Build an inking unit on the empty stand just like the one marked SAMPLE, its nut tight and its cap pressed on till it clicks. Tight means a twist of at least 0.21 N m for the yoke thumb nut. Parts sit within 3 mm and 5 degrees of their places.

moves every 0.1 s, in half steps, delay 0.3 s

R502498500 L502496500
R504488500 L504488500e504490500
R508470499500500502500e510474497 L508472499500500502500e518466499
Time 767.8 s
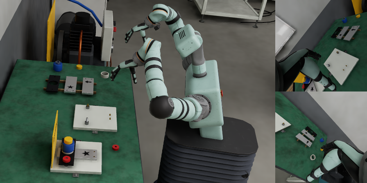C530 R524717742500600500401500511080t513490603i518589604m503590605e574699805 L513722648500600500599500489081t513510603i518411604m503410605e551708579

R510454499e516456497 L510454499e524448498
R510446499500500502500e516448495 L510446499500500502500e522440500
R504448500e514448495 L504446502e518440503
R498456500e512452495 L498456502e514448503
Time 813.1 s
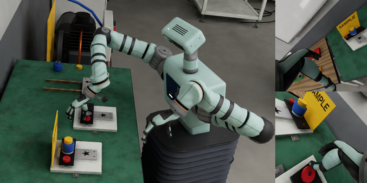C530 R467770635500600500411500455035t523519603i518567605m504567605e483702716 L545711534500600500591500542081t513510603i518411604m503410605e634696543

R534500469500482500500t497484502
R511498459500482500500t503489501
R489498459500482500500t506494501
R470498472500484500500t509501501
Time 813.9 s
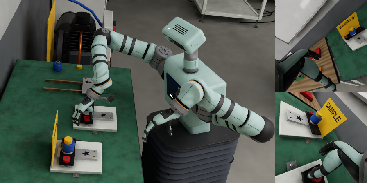C530 R472770629500600501425501433058t517496604i518567605m504567605e483703715 L545710534500600500591500542081t513510603i518411604m503410605e634696543

R516502547500482500500t481508500
R533502536500480500500t480495502
R544502521500482500500t484483503
R541500517500488500500t490474505
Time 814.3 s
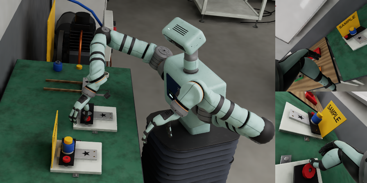C530 R469770633500600501434500425029t525526601i518567605m504567605e483703721 L545711534500600500591500542081t513510603i518411604m503410605e634696543

R534502519t498469504
Rt505477502
Rt508495501
R498500502t508504501
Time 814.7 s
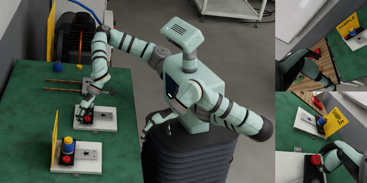C530 R476770637500600500442500419037t503517603i518567605m504567605e484703727 L545710535500600500591500542081t513510603i518411604m503410605e634696543

hold
R500498502t503505500
R496496494
R491494485
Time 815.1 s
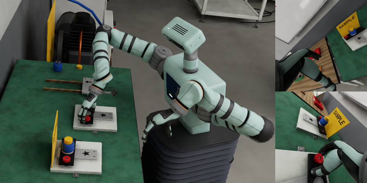C530 R477771638500600500442500418047t511508604i518567605m504567605e484703728 L545710534500600500591500542081t513510603i518411604m503410605e634696543

R498496478
R506498475
R504496474
R494496470
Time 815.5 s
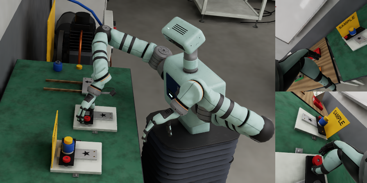C530 R476770635500600501442500418044t513511604i518567605m504567605e483703726 L545710535500600500591500542081t513510603i518411604m503410605e634696543

R484496473t501506500
R475496482t499508500
R467498495t496510500
R468498506t494508500
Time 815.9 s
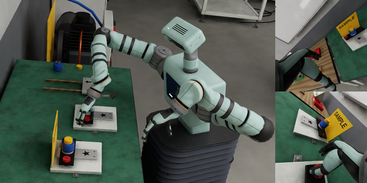C530 R476770629500600501442501419050t515505604i518567605m504567605e483704720 L545710535500600500591500542081t513510603i518411604m503410605e634696543

R474500504t492505500
R482498499t495500500
R485496519t499497500
R491496543t501496500
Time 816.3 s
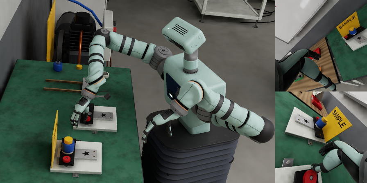C530 R470770627500600501442501419040t514515604i518567605m504567605e482704718 L545710534500600500591500542081t513510603i518411604m503410605e634696543

R508498556
R530498552t501498500
R549498532
R555500510
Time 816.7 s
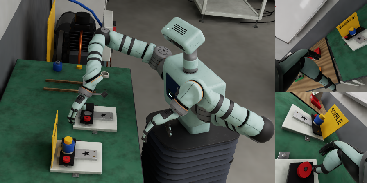C530 R467770633500600500442500418042t512513604i518567605m504567605e483705722 L545710534500600500591500542081t513510603i518411604m503410605e634696543

R536498501
hold
R502498502
hold
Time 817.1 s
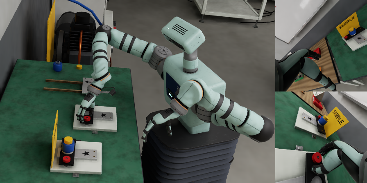C530 R477771638499600500442500418043t512512604i518567605m504567605e484704728 L545710535500600500591500542081t513510603i518411604m503410605e634696543

Rt500503500i499497500m500497500
Rt500509500i499492500m500492500
Rt500506500i500494500m500494500
Rt500506500m500499500
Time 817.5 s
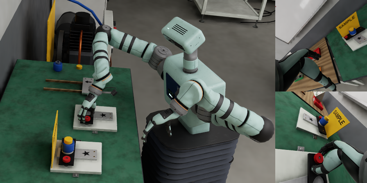C530 R477771638500600500442500418043t512512604i518567605m504567605e484704728 L545710535500600500591500542081t513510603i518411604m503410605e634696543

Rt501511498i500493499m500498499
Rt502517495i499489497m500495498
Rt501515495
Rt501514496i500487497m500494499
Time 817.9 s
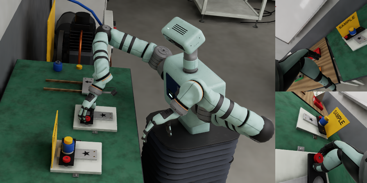C530 R477771638500600500442500418030t513519605i518561605m504562605e484704728 L545710534500600500591500542081t513510603i518411604m503410605e634696543

R500496502500508500500
R500496502500544500500t501508498i500491498m500498500
R502498502500584500500t501509498
R502498502500602500500
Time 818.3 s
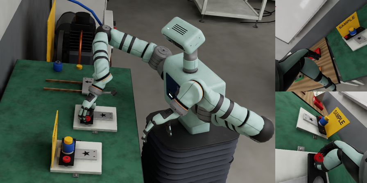C530 R477771638500600500441500419021t513524603i518559605m504558604e484704728 L545710535500600500591500542081t513510603i518411604m503410605e634696543

R500496502500606500500t502511497i499491498m500498500
R500496504500606502500t504513496i499490497
R500498504502606502500t506516495i498489497m500497499
R500498504502606500500
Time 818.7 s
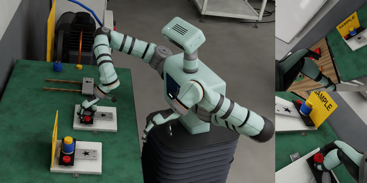C530 R477771638501600500405501468022t511524604i519558605m504558604e483702717 L545710534500600500591500542081t513510603i518411604m503410605e634696543

R500496504502606500500t509516495
R500496506502606502500
R500496502500604502500t512515496i499491498e512524445
R498496498500604500500t513513496i499492498
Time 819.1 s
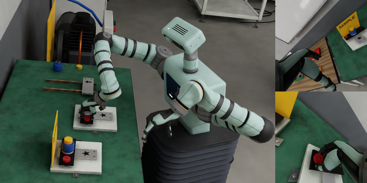C530 R477771638501600500411501546020t507524603i519557605m504556604e485700698 L545710534500600500591500542081t513510603i518411604m503410605e634696543

R494498496500604500500t508513497i500491498m500497500
R492498499500604500500t508510498i500493498m500498500
R492498501500604500500t510507499
R494498502498604500500t511503501i500495499m500501501e494534500
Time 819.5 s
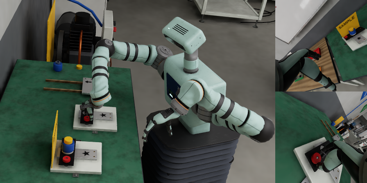C530 R478771638501600500472500596015t505527602i517555604m504555603e487704686 L545710535500600500591500542081t513510603i518411604m503410605e634696543

R492496503498602502500t512498502i500497500m500502501
R490496503500588502500i500498500m500500501
R488500505500568500500t510493504
R486500505498538500500t510490504i500499500
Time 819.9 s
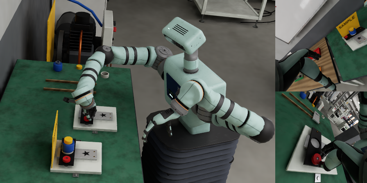C530 R479770638500600500548500588005t503536600i518553604m504553604e487711684 L545710534500600500591500542081t513510603i518411604m503410605e634696543

R487500507498514500500t511489505
hold
hold
Rt508488505
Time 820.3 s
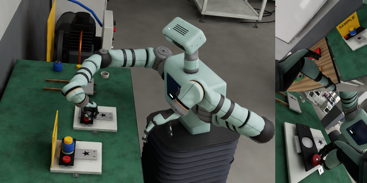C530 R479770637501600501579499561001t502540598i518553605m504553605e485718688 L545710534500600500591500542081t513510603i518411604m503410605e634696543

Rt507483506i500505501m500506501
Rt506473506i500516501m500516501
Rt510465506i500522500m500521500
Rt512462506i500518500m500516500
Rt514457504m500509499
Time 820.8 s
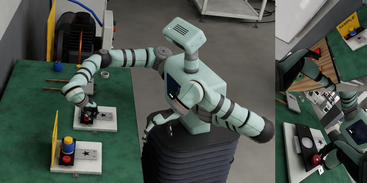C530 R479770638501600501580499561004t501539598i518555605m504556605e485719688 L545710534500600500591500542081t513510603i518411604m503410605e634696543

Rt517453502m500504500
Rt518448499
Rt522446496
Rt523444493
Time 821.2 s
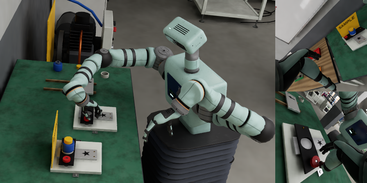C530 R480770638501600501579499561031t501532600i518576606m504575605e485719688 L546710535499600500591501542081t513510603i518411604m503410605e634696543

Rt525445492
hold
R472508498t524449490
R472488500498502504500t525450490
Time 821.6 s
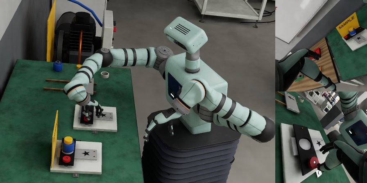C530 R481769638501600500579499561039t502525604i518576606m504577605e485718689 L547710535499600500591501542081t513510603i518411604m503410605e634696543

R470462504498500504500t526450490
R480440526498494500500t511482494e499440518
R494426555498490500500t491513504e497426544
R502434582500488500500t489520507e497430564
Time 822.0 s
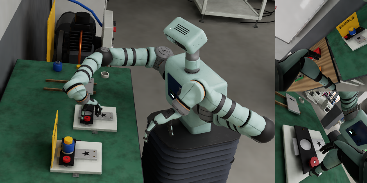C530 R478767638500600500579500561075t520489603i518576606m504577605e485717689 L545710535500600500591500542081t513510603i518411604m503410605e634696543

R498456598500486500500t491517504
R490478605500484500500t495510501
R484490606500486500500
R484496606502486498500
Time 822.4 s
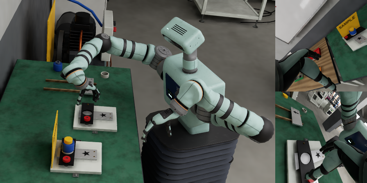C530 R476754651500600500574501567069t517494604i518576606m504577605e484703698 L545710535499600500591500542081t513510603i518411604m503410605e634696543

R488498607502484498500t499501500
R490498609500484500500
R490498609500484500500
R488498607502486500500
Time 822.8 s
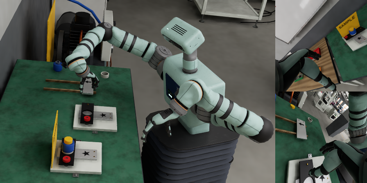C530 R472752673500600499567501574062t513502604i518576606m504577605e485696718 L545710534500600500591500542081t513510603i518411604m503410605e634696543

R486500605502486500500
R486500605502484500500
R488500607502484500500
R490502607502484500500
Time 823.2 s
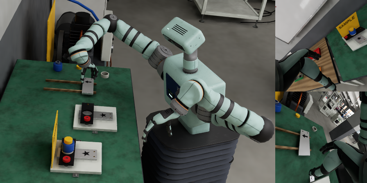C530 R470752696500600499559501581062t513502604i518576606m504577605e490692736 L545710535500600500591500542081t513510603i518411604m503410605e634696543

R490504603500484500500
R491514589500486500500
R492524573502488500500
R494528547502490502500
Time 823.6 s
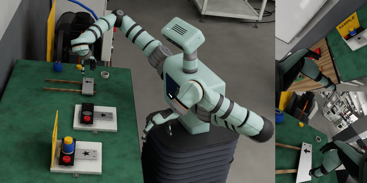C530 R467752719500600499550501587062t513502604i518576606m504577605e498690752 L545710535500600500591500542081t513510603i518411604m503410605e634696543

R498524522502494502500
R501514510
R502504504500498500500
hold
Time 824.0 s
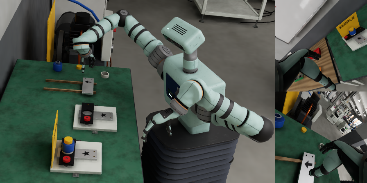C530 R465758732500600499544501590062t513502604i518576606m504577605e504693761 L545710535500600500591500542081t513510603i518411604m503410605e634696543

hold
R502496500
hold
R502496500
R502496498
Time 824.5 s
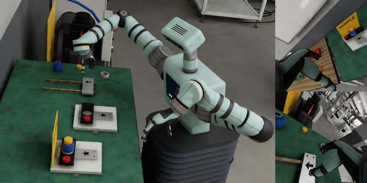C530 R465759733500600500543500590062t513502604i518576606m504577605e504693761 L545710535500600500591500542081t513510603i518411604m503410605e634696543

hold
hold
hold
B498499495
B491497481
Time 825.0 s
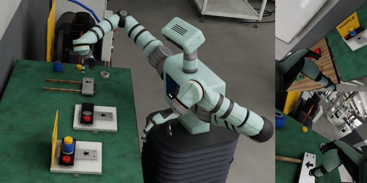C530 R465759732500600500543500590062t513502604i518576606m504577605e504693761 L545710535500600500591500542081t513510603i518411604m503410605e634696543

B482495463
B476494452
B475493450
B479494457
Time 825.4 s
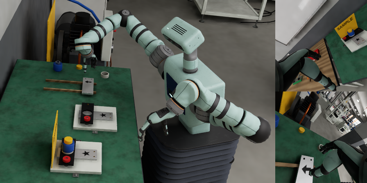C530 R469759739501600500546500589062t513502604i518576606m504577605e507693765 L541711538500600501592500538081t513510603i518411604m503410605e632696543

B487496473
hold
hold
hold
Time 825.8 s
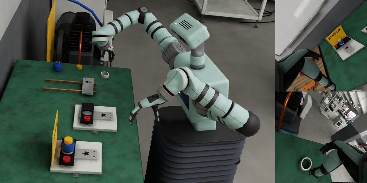C530 R489759765500600499558501581062t513502604i518576606m504577605e530693784 L533709556499600500597501525081t513510603i518411604m503410605e622696547

hold
hold
hold
hold
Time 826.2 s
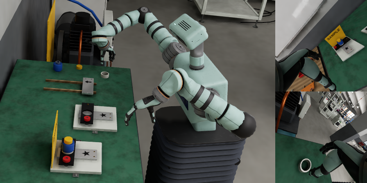C530 R488759764501600500558500581062t513502604i518576606m504577605e532693785 L530711555500600500597500525081t513510603i518411604m503410605e620696547

hold
hold
hold
R502510500
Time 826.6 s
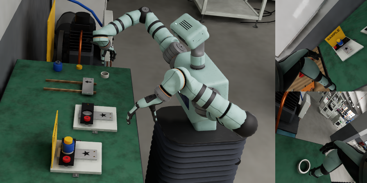C530 R489759765500600499558500581062t513502604i518576606m504577605e533693786 L532710556500600500597500525081t513510603i518411604m503410605e621696547

R500524496
R498534496
R500538500
R502530500
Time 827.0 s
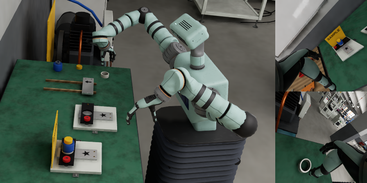C530 R489761764500600500558500581062t513502604i518576606m504577605e532694785 L532710556500600500597500525081t513510603i518411604m503410605e621696547

R502520500
R502508502
hold
hold
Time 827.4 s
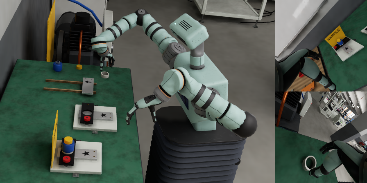C530 R488769764500600500558500581062t513502604i518576606m504577605e529696784 L531710556500600500597500525081t513510603i518411604m503410605e621696547

hold
R500512498
R500528496
R500532496
R500528498
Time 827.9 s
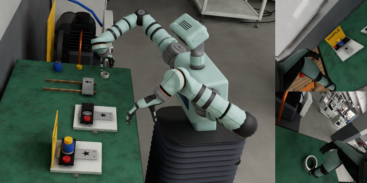C530 R488769764500600500558500581062t513502604i518576606m504577605e529697784 L532710556500600500597500525081t513510603i518411604m503410605e621696547

R502518500
R502510500
hold
hold
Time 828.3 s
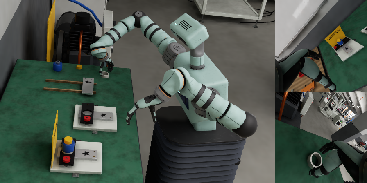C530 R488776763500600500558500581062t513502604i518576606m504577605e526700783 L531710556500600500597500525081t513510603i518411604m503410605e621696547

hold
Rt500506500i500496500m500495500
R502498502t500511500i500491500m500489500
Rt500512500i500490500m500488500
Rt500504500i500491500m500495500
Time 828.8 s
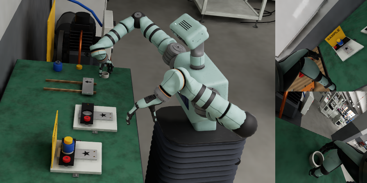C530 R488778763500600500558500581061t513502604i518576606m504576605e526700783 L532710556500600500597500525081t513510603i518411604m503410605e621696547

Rt500503500i500496500m500496500
Rt500502500i500499500m500499500
Rt501508499i499497499m500497499
Rt501512499i499494499m500497499
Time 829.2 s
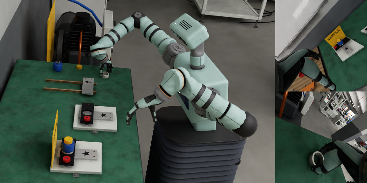C530 R488778763500600500558500581042t513511605i518566606m504566606e526700783 L532710556500600500597500525081t513510603i518411604m503410605e621696547

R502494500t501512498m500496499
R502492500t500513498i500491499m500494499
R502478498500496500500
R502456496500488500500
